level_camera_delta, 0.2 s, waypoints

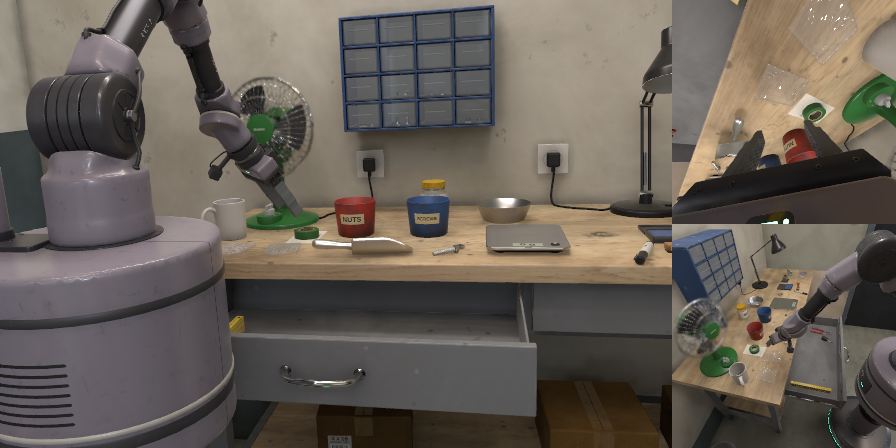R -125 261 1425, 44 80 41, -56 -11 82, 68. Camera 520, -1 21 98, 100 6 0

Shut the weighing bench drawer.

R516487399500523520434
